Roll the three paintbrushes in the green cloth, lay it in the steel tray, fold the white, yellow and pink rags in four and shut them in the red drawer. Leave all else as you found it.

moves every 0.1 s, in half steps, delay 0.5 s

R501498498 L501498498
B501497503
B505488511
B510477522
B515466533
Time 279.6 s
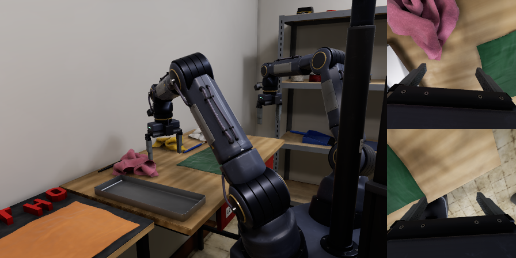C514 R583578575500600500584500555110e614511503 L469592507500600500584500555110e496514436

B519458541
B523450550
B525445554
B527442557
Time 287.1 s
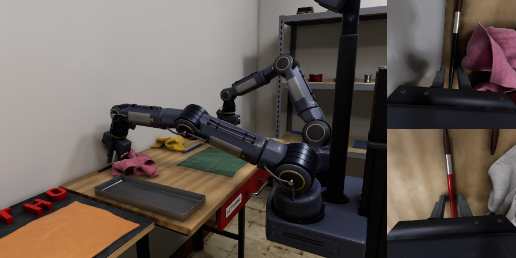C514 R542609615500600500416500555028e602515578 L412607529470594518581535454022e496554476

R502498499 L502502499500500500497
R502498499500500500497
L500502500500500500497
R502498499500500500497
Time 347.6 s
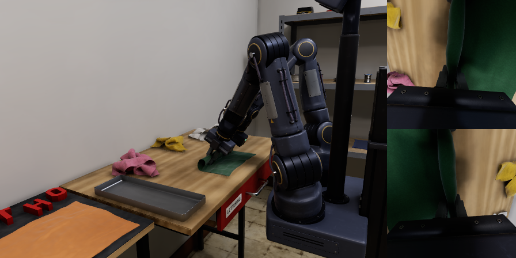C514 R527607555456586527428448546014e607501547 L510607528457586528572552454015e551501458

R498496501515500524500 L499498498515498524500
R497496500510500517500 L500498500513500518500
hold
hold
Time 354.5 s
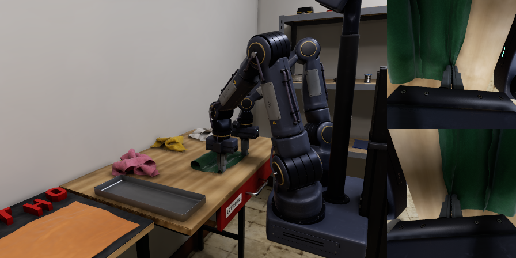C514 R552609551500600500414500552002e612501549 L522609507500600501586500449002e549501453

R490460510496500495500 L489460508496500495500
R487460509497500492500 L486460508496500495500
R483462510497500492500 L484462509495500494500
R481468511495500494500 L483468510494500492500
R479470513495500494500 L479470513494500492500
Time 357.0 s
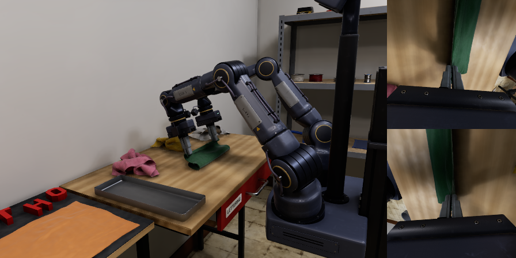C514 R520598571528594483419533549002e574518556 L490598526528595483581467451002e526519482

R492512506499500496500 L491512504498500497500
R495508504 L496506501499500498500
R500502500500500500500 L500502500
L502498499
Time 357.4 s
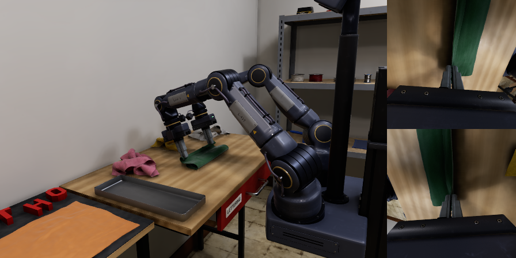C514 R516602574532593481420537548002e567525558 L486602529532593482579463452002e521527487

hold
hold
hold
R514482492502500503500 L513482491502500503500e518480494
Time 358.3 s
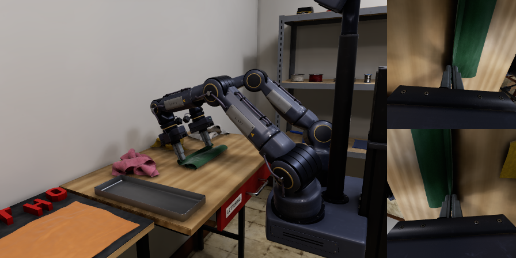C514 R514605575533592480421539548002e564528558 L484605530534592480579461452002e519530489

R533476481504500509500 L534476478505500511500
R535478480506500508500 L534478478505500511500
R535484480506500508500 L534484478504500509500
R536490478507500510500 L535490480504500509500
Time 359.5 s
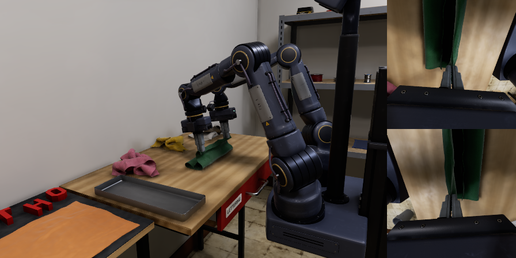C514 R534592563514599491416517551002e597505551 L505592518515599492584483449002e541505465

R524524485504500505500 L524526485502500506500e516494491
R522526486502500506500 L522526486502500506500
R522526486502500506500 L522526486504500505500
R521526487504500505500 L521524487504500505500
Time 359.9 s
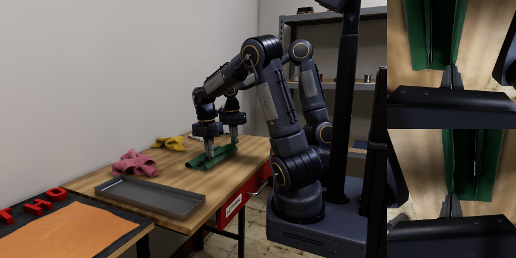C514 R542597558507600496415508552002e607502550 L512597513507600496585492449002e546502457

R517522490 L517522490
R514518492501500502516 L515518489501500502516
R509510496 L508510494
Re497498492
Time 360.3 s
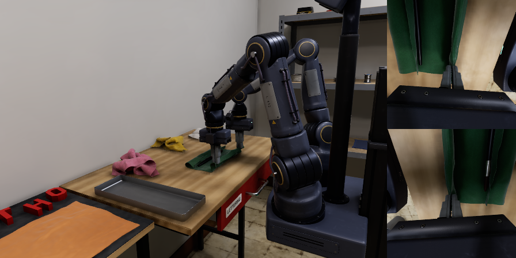C514 R547602555502600498415503552002e612501550 L518602510503600499586497448002e549501454

L502500499
hold
hold
hold
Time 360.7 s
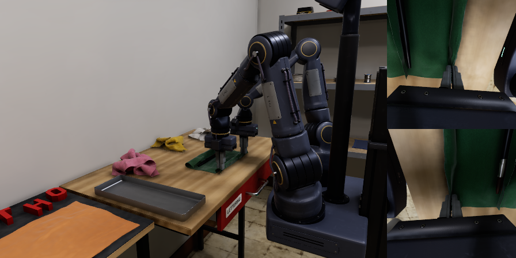C514 R551608552500600500415500552002e613501550 L522608507500600501586500448002e549500453

hold
R499482498500500500503 L500482500500500500503
R496466498500500500506 L500466503500500500506
R493464498 L498464507
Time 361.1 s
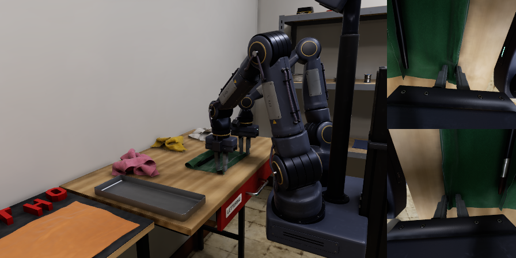C514 R552608552500600500414500552018e613500549 L522608507500600501586500448018e549500453

R489472498500500500520 L497472510500500500514
R483480500 L493480515
R477486502500500500515 L490486520500502500515
R468490504 L483490527
R456492505500502500516 L479492535500502500516
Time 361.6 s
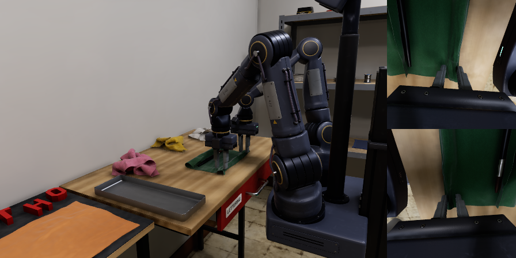C514 R551604552500600500415500552018e615500549 L521604508500600501586500448024e550500451

R448494506 L473494544
R439496508500502500515 L468494551500502500515
R430496509 L464496556
R430496509 L466498555
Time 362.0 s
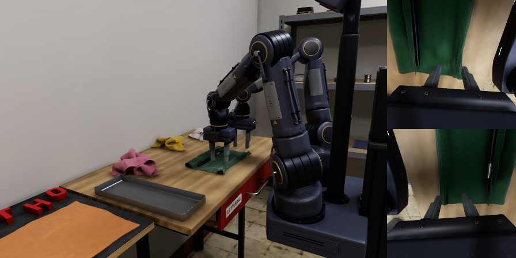C514 R547600553500600500415500552052e614500549 L520600511501600501585500448052e550500451

R458498506 L479498535
R488500501 L494498512
R500498497
hold
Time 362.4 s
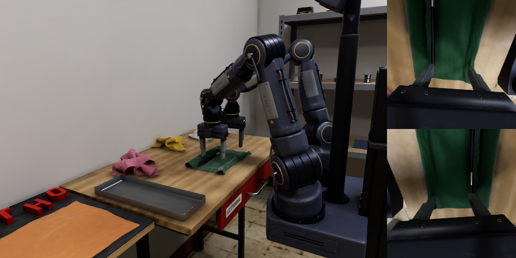C514 R534598554500600500415500553082e600503547 L512598522501600500585499447082e546503464

R502498503500500500494 L496500495500500500494e505500504
R508500524 L479500478
R514502547 L463502463
R515504551501498502500 L458504459501498502500
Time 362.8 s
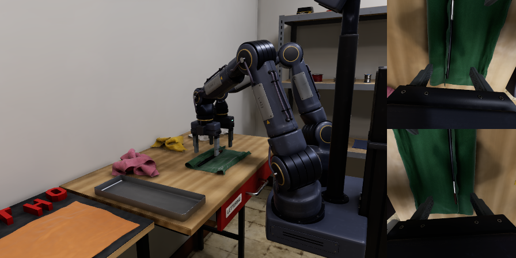C514 R526598556501600500415501553082e595504547 L509598529501600500585499447082e544505468

R514506547 L460506462
R512508533500498500494 L472508471498498501494
R508510524 L480510480
R505514514500500500494 L492514489500498500494
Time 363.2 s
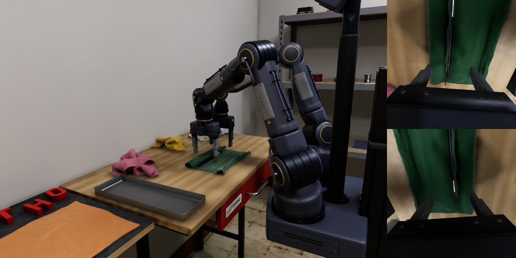C514 R526598558500600500415501553082e595504548 L507598527501600500584499447082e544505468

R505520506 L497520492
R504524502502500499494e486504495 L500524497500500500494
R504526502e484504495 L500526497
R503522500501498502494 L500522497500500500494
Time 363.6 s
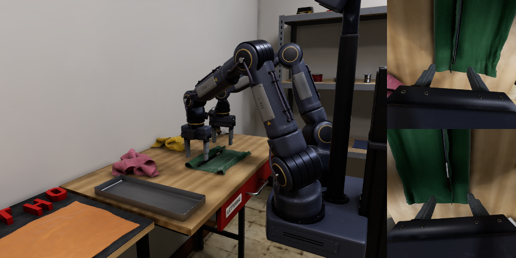C514 R529600568500600499415500552070e596505552 L498600519500600500585500448070e541505464

R503516500 L502516499
R502506499500500500494 L502506499500500500494
hold
R502498499500500500494 L502498499500500500494
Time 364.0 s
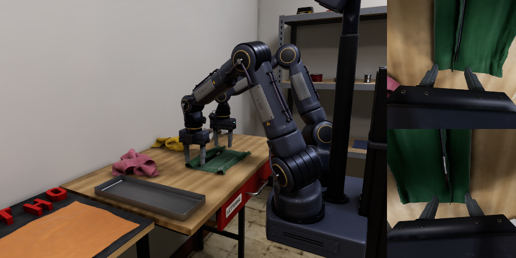C514 R530604570500600500415500552058e595506552 L497604518501600500586500448058e540506465

hold
R500498500500500500494 L502500499501500502494
hold
R500498497500500500494 L502498499500500500494
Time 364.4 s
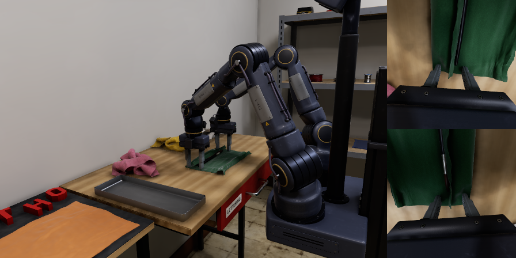C514 R530608570500600500414500551046e593506552 L497608517501600500586499448046e539506467

hold
R502500499500500500494 L502500499500500500494
hold
R502498499500500500494 L500498500500500500494
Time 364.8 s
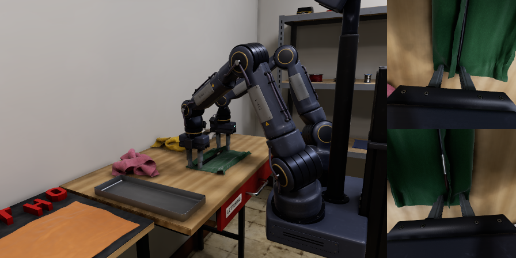C514 R530608570500600500414500551034e593506552 L497608517500600501586500448034e539506467

R502498499
R502498499500500500495 L502498499500500500494
hold
R502498499500500500497 L502500499500500500497
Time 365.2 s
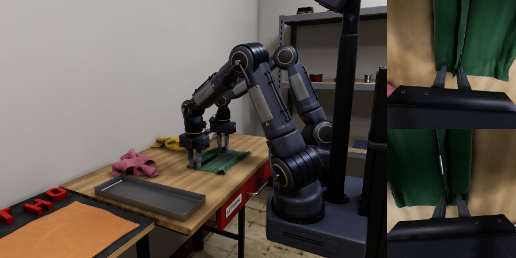C514 R530608570500600500414500551022e593506552 L497608517500600500586500448022e539506467

hold
R502500499501500502497 L502498499500500500497
hold
hold
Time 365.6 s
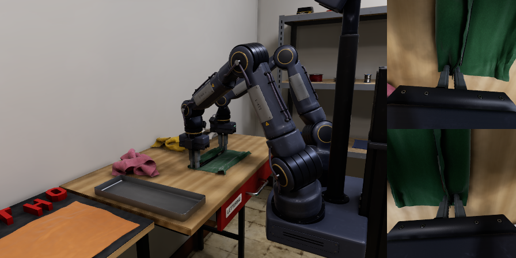C514 R530608570500600500414500551011e593506552 L497608517501600500586500448010e539506467

hold
hold
R502490499502500503504 L500492497502500503504
R503482500502500506500 L500484497505500506500
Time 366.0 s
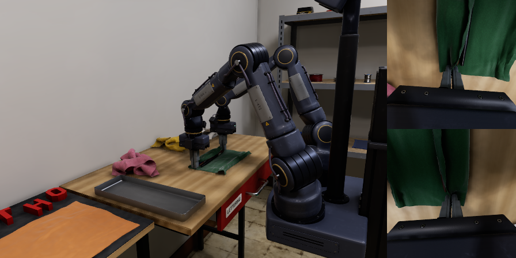C514 R530608570500600500414500551003e593506552 L497608517501600500586500448003e539506467

R503480500503500508500 L503480498504500509500
R503484500506500508500 L503482498504500509500
R508488497507500510500 L506488495505500511500
R513490491507500512500 L511492492508500511500
R519492489507500512500 L517494490507500512500
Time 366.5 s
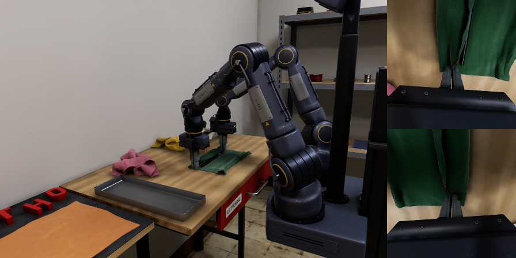C514 R530607570499600501414499551003e594506552 L496607517500600501586501448003e539506466

R521496487508500511500 L521494487507500512500
R519498489507500510500 L521498487507500510500
R516500488504500509500 L517500490506500508500
R515502489504500509500 L516502491505500506500
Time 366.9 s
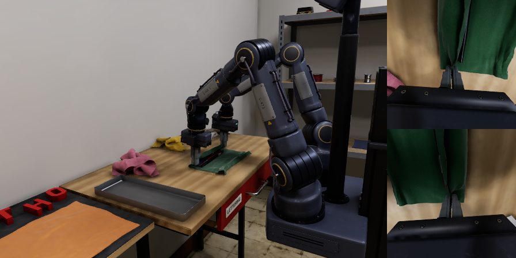C514 R531604570493600504415492551003e599504551 L497604517493600505585509449003e542504462

R516504491506500508500 L516504491505500506500
R514506492505500506500 L513506491504500509500
R512506493505500506500 L512506493504500509500
hold
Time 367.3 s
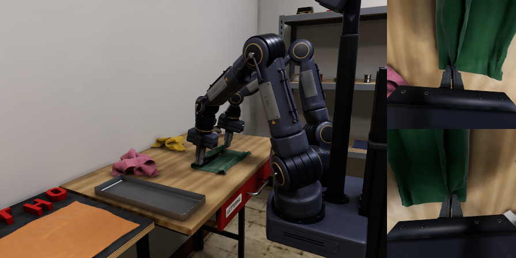C514 R535603568484598510416482551003e607501550 L501603514484598510584519449003e547501455

R503500498 L503500498
hold
hold
R502504499 L500504497
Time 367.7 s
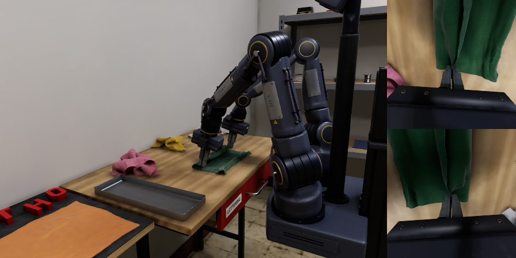C514 R537604566479597513417475550003e612500549 L504604513479597513583525450003e550500452

R503510498 L500510497
R503510498 L502510499
R502506499501502502515 L502506499500500500515
L502502499
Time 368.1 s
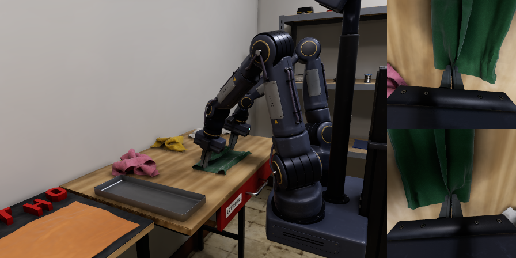C514 R538605565477596514417473549003e613500549 L505605512477596515582527450003e551500452

R502500499500500500500
hold
hold
hold
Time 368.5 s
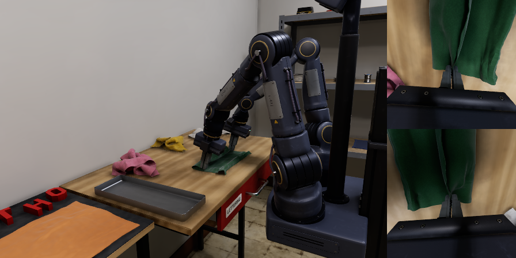C514 R538607565477596514417473549003e612500549 L505607512477596514582527450003e550500453

R502496499 L502496499
R503486498498500497500 L503486498499500498500
R502472496495500494504 L506472498496500495504
R502466493495500494500 L507466500496500491500
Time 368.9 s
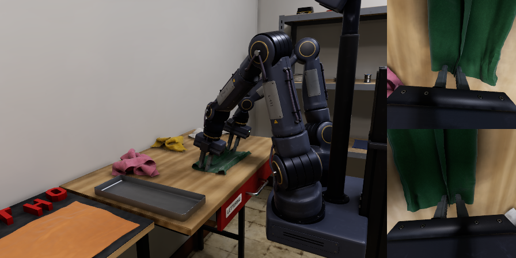C514 R538607565477596514418472550018e612500549 L505607512477596514583527450018e550500453

R501466492495500494520 L507468502496500491520
R499478491495500489500 L506478505494500492500
R493490490493500488517 L507488512493502490535
R485496486492502489500 L505496521493502488500e494506536
R479496481492502489517 L508498529493502488521
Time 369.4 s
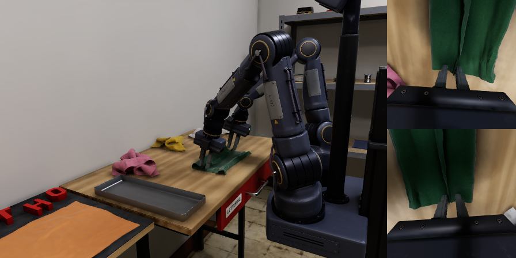C514 R539604565479597513417475550018e613500549 L505604512479597513583525450018e550500451

R474498477493502488500 L510496535492502489500
R467498475495500489517 L511496542492502489517
R463498473493502490500 L508498549493502488500
R463498473493502490500e447512484 L509498550495500489500
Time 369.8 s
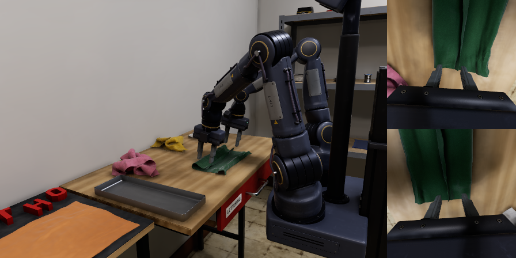C514 R538600563486599509416484551052e612500550 L506599513486599509584517449048e549500451

R477498482495500494500 L507500530495500494500
R492498493 L504500509
hold
hold
